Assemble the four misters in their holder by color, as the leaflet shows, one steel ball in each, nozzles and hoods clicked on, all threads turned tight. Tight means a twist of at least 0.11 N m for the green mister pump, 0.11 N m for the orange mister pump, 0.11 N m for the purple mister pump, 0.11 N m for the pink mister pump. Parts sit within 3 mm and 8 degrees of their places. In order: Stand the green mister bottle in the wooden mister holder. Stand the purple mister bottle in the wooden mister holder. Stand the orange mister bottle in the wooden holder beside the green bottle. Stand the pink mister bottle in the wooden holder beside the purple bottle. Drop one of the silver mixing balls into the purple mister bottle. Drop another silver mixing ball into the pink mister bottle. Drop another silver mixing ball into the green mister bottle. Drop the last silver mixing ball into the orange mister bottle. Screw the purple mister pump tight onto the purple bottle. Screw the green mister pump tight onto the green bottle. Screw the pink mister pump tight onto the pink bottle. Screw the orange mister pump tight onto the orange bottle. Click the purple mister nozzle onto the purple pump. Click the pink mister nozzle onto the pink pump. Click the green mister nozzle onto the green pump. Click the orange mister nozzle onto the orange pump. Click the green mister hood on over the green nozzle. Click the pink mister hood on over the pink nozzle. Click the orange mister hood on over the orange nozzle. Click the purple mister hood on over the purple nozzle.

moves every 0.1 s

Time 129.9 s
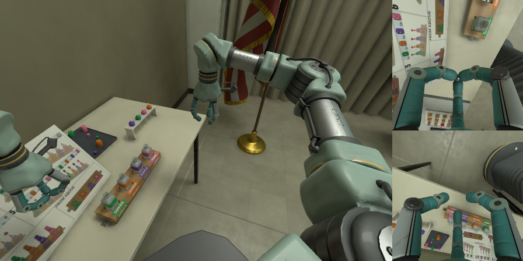C540 R511596378500600500456500410035t500474646i522513646m478513646e572546342 L406610308500600499591500541006t500511630i510495630m490495630e375562246

L551501568
L550502568501502500500
L548512564e563505560
L543528558
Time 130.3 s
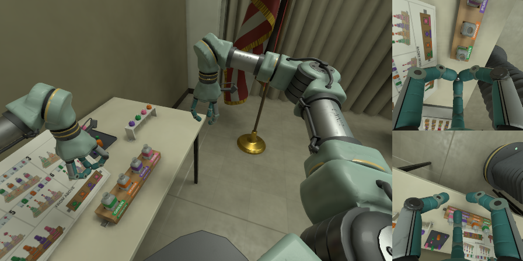C540 R511596378500600500456500410035t500474646i522513646m478513646e572546342 L422611331500600499592500540006t500511630i510495630m490495630e393561267

L533548545
L521562528
L509563513
L502553503
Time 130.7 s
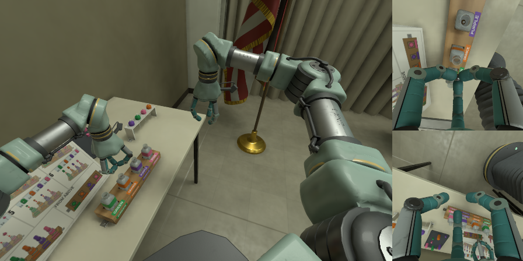C540 R511596377500600500456500410035t500474646i522513646m478513646e571546342 L431628343500600499592500540006t500511630i510495630m490495630e407571276

L500535499
L500518498
hold
hold
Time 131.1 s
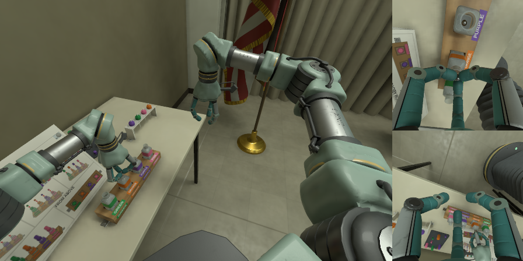C540 R511596378500600500456500410035t500474646i522513646m478513646e572546342 L431638343500600500592500540006t500511630i510495630m490495630e409576276

hold
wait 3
L499498498
L498499497
hold
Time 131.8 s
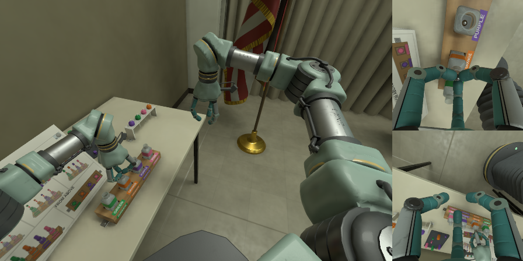C540 R511596378500600500456500410035t500474646i522513646m478513646e572546342 L431638343500600500592500540006t500511630i510495630m490495630e409576276

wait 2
L500498498
hold
Lt500493495i487504491m513505490
Lt500497498i494502497m506502496
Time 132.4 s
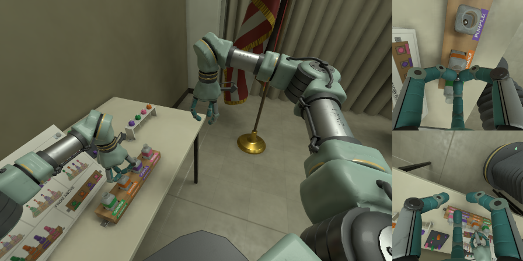C540 R511596378500600500456500410035t500474646i522513646m478513646e572546342 L431638343500600500592500540006t500511630i510495631m490495630e408576275

Lt500501500i501500500m500500501
Lt500502500i501500500m499500500
hold
Li500500499
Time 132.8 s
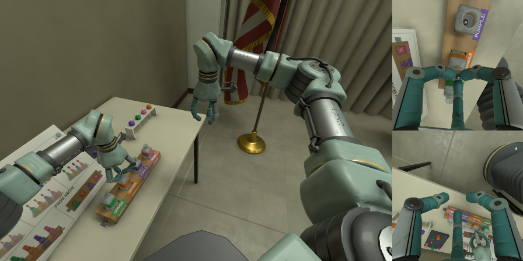C540 R511596378500600500456500410035t500474646i522513646m478513646e572546342 L431638343500600500592500540010t500513630i512495631m488494631e408576276

Lm500500499
L498493495
L495485489500501500500t500501501i501499501m499499501
L488477476t500502501i502498501m498498501
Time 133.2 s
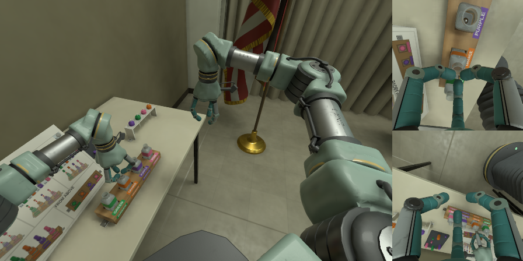C540 R511596378500600500456500410035t500474646i522513646m478513646e571546342 L430635341500600500592500539011t500514631i512494631m488494631e407576275

L481473461t500502502i502498502m498498502
L474474446500501500500
L469477438t500501501i501499501
L466479431e447495448
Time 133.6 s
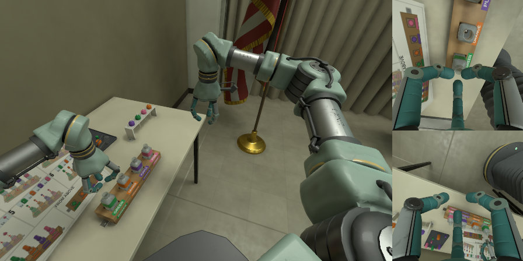C540 R511596378500600500456500410035t500474646i522513646m478513646e572546342 L422628326500600501592500538015t500515632i514493632m486492632e392572264

L465480428499501500500e449495442
L464480425e453494439
L463479424499501500500
L462479423499501500500
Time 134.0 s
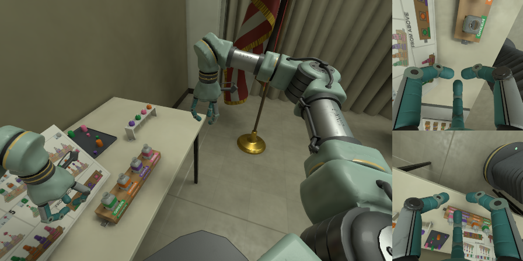C540 R511596378500600500456500410035t500474646i522513646m478513646e572546342 L410621302499600501593500537015t500516632i514493632m486492632e376570245

L462479424
L465481429499501499500
L469483437
L474486445499501500500
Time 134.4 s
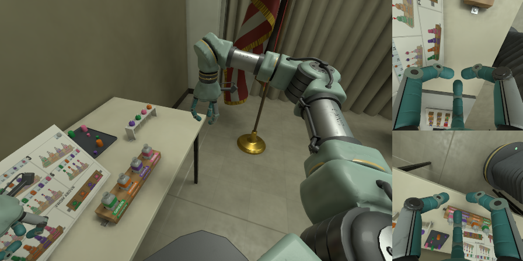C540 R511596378500600500456500410035t500474646i522513646m478513646e572546343 L399616280500600500593500536015t500516632i514492632m486492632e365566221

L477490452499501500500
L481496460
L485502468
L491504479
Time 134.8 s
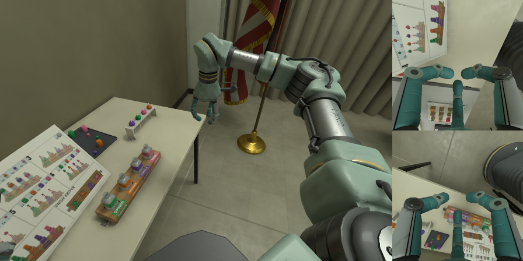C540 R511596378500600500456500410035t500474646i522513646m478513646e572546343 L393615267500600500593500536015t500516632i514492632m486492632e363563206

hold
hold
L500499499
hold
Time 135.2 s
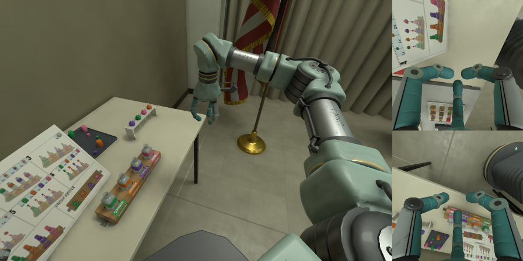C540 R511596378500600500456500410035t500474646i522513646m478513646e572546343 L392615266500600500594500535015t500516632i514492632m486492632e362563202

hold
hold
hold
L501499500
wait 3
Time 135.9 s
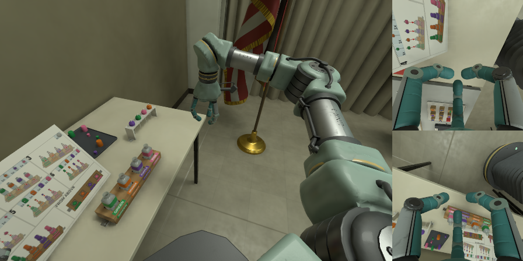C540 R511596378500600500456500410035t500474646i522513646m478513646e572546343 L392615266500600500593500536015t500516632i514492632m486492632e362563203

L501499499
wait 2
B500499501
B501494507
B502487515
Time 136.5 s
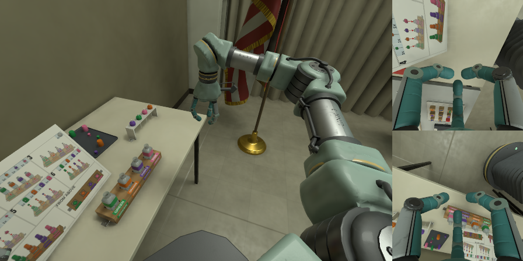C540 R511596378500600500456501410035t500474646i522513646m478513646e573546342 L392616266500600500593500535015t500516632i514492632m486492632e362563204

B503478526
B504469535
B505461545
B506454553
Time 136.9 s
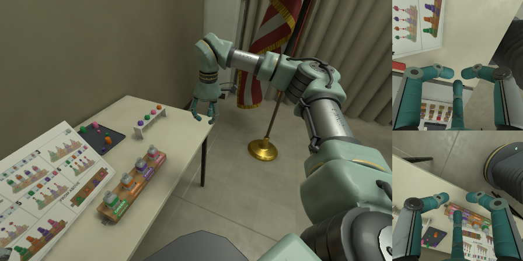C540 R512596378500600500456500410035t500474646i522513646m478513646e573546341 L393616266500600500593500536015t500516632i514492632m486492632e361563205

B508448560
B509442567
B511438573
B512433578
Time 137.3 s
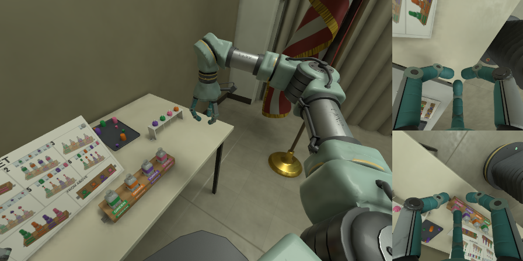C540 R511596378500600500456500410035t500474646i522513646m478513646e572546339 L392616266500600500593500536015t500516632i514492632m486492632e359563205

B513430582
B513427585
B513426587
B513426587
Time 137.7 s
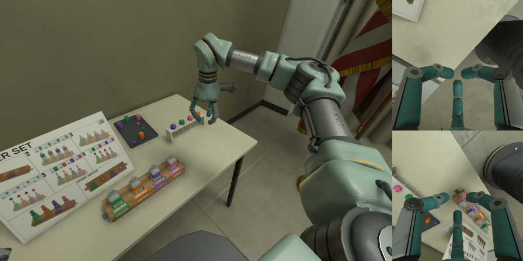C540 R511596378500600500456500410035t500474646i522513646m478513646e572546339 L392615266500600500593500536015t500516632i514492632m486492632e359563205

B513427586
B513428584
B512430581
B512434577
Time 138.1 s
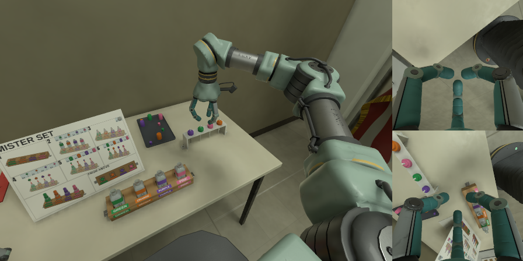C540 R511596378500600500456500410035t500474646i522513646m478513646e572546339 L392615266500600500593500536015t500516632i514492632m486492632e359563205

B511439571
B509444565
B507450558
B506457551
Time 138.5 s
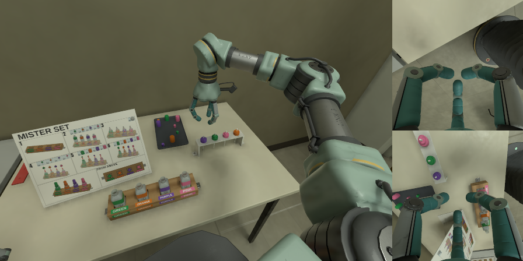C540 R511596378500600500456500410035t500474646i522513646m478513646e571546340 L392615266500600499593500536015t500516632i514492632m486492632e360563203

B505464542
B504472533
B503480523
B502489514
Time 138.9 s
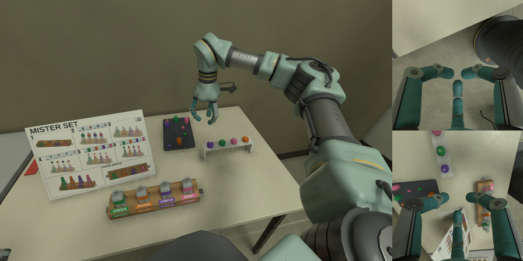C540 R511596378500600500456500410035t500474646i522513646m478513646e571546341 L392615266500600499593500536015t500516632i514492632m486492632e361563202

hold
hold
hold
hold
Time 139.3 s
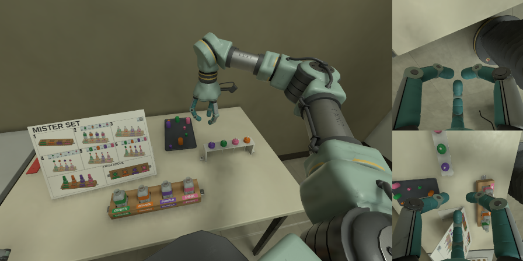C540 R511596378500600500456501410035t500474646i522513646m478513646e572546343 L392616266500600500593500536015t500516632i514492632m486492632e363563203

hold
hold
hold
hold
hold
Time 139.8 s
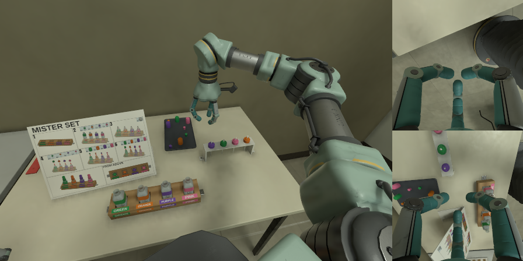C540 R511596378500600500456500410035t500474646i522513646m478513646e572546342 L392615266500600500593500536015t500516632i514492632m486492632e362563203

hold
R501498499e497501501 L500498499e500502502
R501498499e496503501 Le500504503
Re496505500 Le500506503
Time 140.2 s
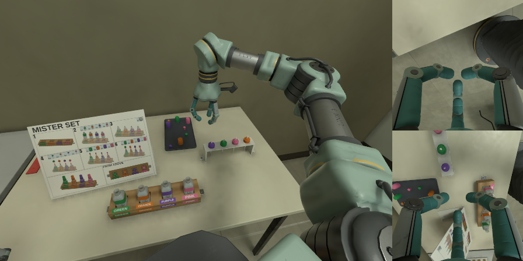C540 R511596378500600500456500410035t500474646i522513646m478513646e572546343 L392615266500600500593500536015t500516632i514492632m486492632e362563203

Re495507500 Le500508504
Re494508500 L501498499e500510504
Re494509500 Le500510504
Re494508499 Le500510504
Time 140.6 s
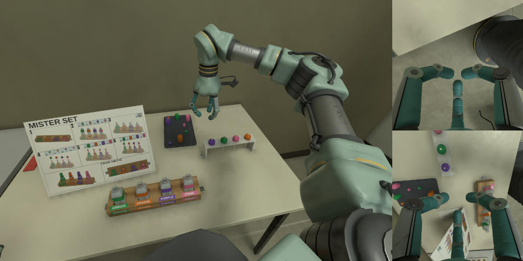C540 R511590378500600500456500410035t500474646i522513646m478513646e571543342 L392609266500600500593500536015t500516632i514492632m486492632e362560203

Re493509499 Le500511505
Re493510499 Le500512505
Re492510499 Le500512505
Re492510499 Le501511505
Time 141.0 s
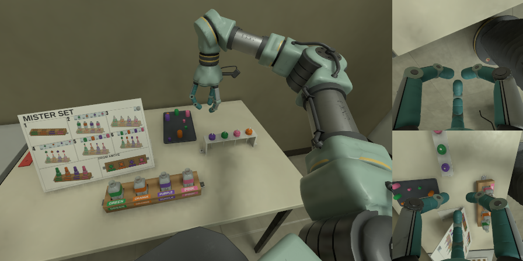C540 R511582378500600500456500410035t500474646i522513646m478513646e570538342 L392601266500600500594500535015t500516632i514492632m486492632e362556204

Re492509498 L500499499e501511505
R500499499e493508499 Le501509504
Re494505499 L501500499e501507504
hold
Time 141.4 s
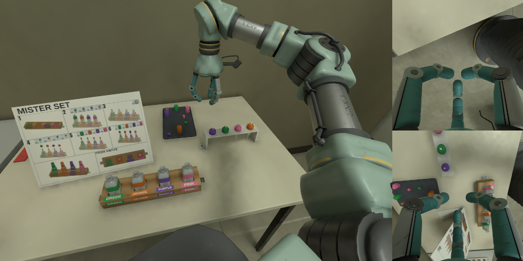C540 R511575378500600500456500410035t500474646i522513646m478513646e569533341 L392594266500600500593500535015t500516632i514492632m486492632e362552205

hold
hold
L500499499
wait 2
R504505503500486500500t500495500i505503500m495503500
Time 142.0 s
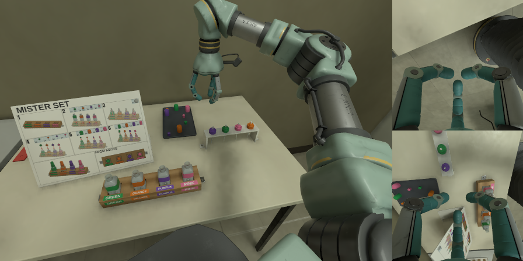C540 R511574378500600500456500410035t500474646i522513646m478513646e569533341 L392593266500600500594500535015t500516632i514492632m486492632e362551205

R507510507500470500500t500491500i508505500m492505500
R512517513500452500500
R514521516500441500500
R514525517500434500500
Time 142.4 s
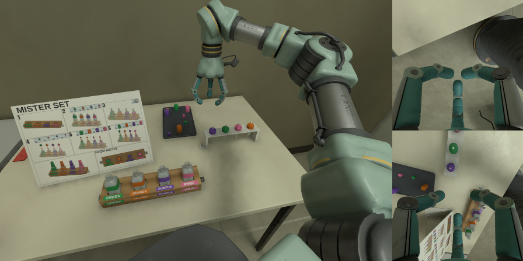C540 R514578382500600500497500400052t500465646i530517646m471517646e570534341 L392593266500600500593500535015t500516632i514492632m486492632e362551205

R514527516500431500500
R513528514500430500500
R512529513500430501500
R510530511500430501500
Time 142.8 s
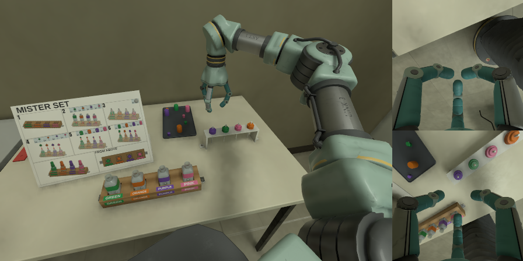C540 R518588387500600500567500426054t500465646i530518646m470517646e571536341 L392593266500600500593500535015t500516632i514492632m486492632e362551205

R509531510501430501500
R507532508501430500500
R506532506501430500500
R504533504500430500500
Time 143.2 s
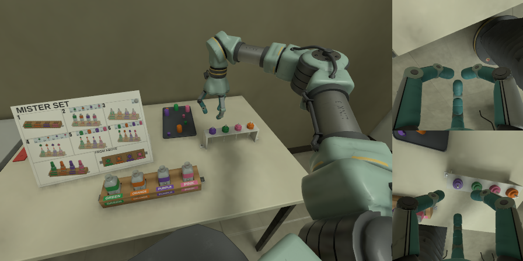C540 R520598390500600500600500495054t500465646i530518646m470517646e572540341 L392593266500600500593500535015t500516632i514492632m486492632e362551205

R503533502500432500500
R502530501500441500500
R502525500500454500500
R501516499500472501500
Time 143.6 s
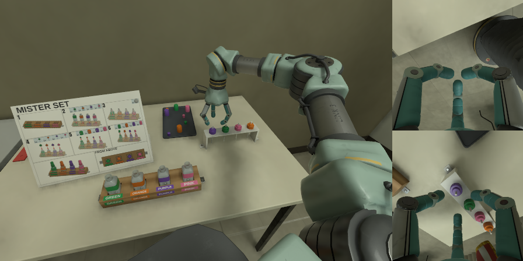C540 R521609391500600500580500560054t500465646i530518646m470517646e572544342 L392593266500600500593500535015t500516632i514492632m486492632e362551205

hold
hold
R500498499500499500500
R500498499
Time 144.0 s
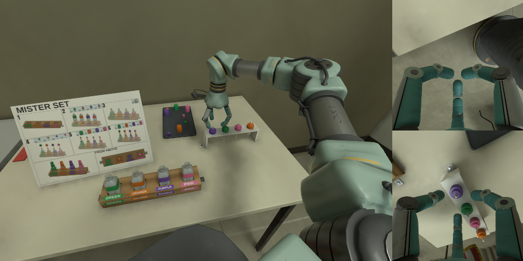C540 R521611391499600500572501569054t500465646i530518646m470517646e572545342 L392593266500600500593500535015t500516632i514492632m486492632e362551205

hold
hold
R498503498t500504500i496498500m503498500
R496508497
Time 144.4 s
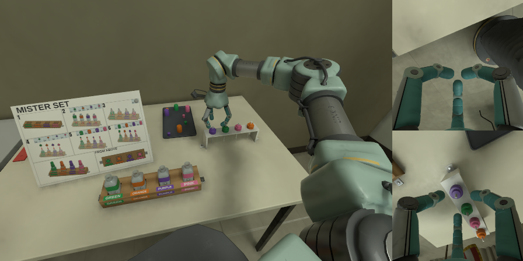C540 R521612391500600499572501569050t500467646i529517646m471517646e572545342 L392593266500600500593500535015t500516632i514492632m486492632e362551205

R496518497i496498500m503498500
R497524498t500500501i499499500m500499500
R499524498t500503500i495497499m505497499
R500519499t500502500i499499500m502499500
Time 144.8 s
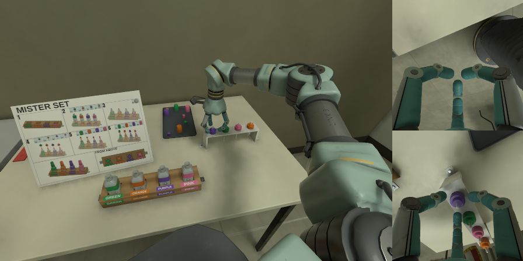C540 R520619391500600499572501569043t500470646i525515646m475514646e571548343 L392593266500600500593500535015t500516632i514492632m486492632e362551205

Rt500503499i497498499m503498499
Rt500499500i501500501m499501501
Rt500503499i496498499m504498499
Rt500507498i492495497m508495497
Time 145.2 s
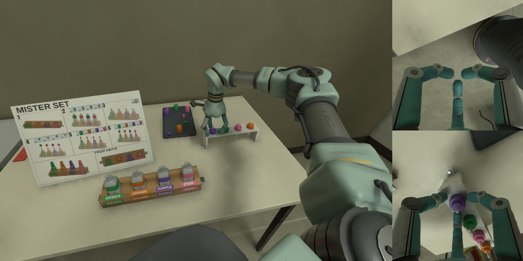C540 R520621391500600499572501569038t500472646i523513646m477513645e571550343 L392593266500600500594500535015t500516632i514492632m486492632e362551205

R500499499t500510497i488493495m511493496
Rt500497502i504502502m496502502
Ri508505503
Rt500494502i509505503m492505503
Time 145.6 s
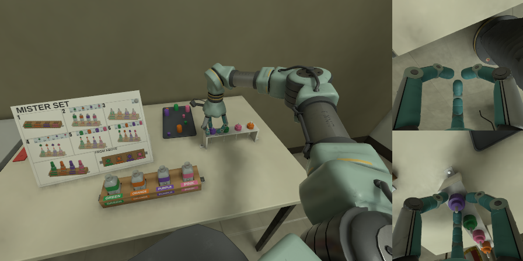C540 R520621391500600499572501569039t500472647i524514646m476513646e571550343 L392593266500600500593500535015t500516632i514492632m486492632e362551205

Rt500503500i498499501m502499501
Rt500506500
Rm505497500
Rt500505500i495497500m505497500
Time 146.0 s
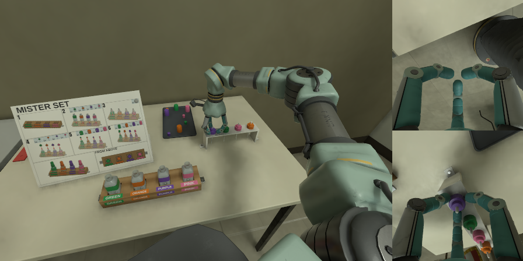C540 R520621391500600499572501569031t500477647i521512647m479512647e571550343 L392593266500600500593500535015t500516632i514492632m486492632e362551205

Rt500502499i497498499m503499499
Rt500506498i493496497m507496497
Rt500509497i489494495m511494495
Rt500509497i489494495m511494495
R500497498
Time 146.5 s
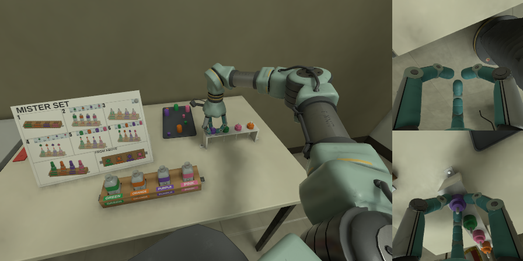C540 R520621391500600499572501569026t500480646i518511646m481511646e571550343 L392593266500600500593500535015t500516632i514492632m486492632e362551205

R500492498m510494495
R500482499500497500500
R501464499500488500500
R500446499500477500500
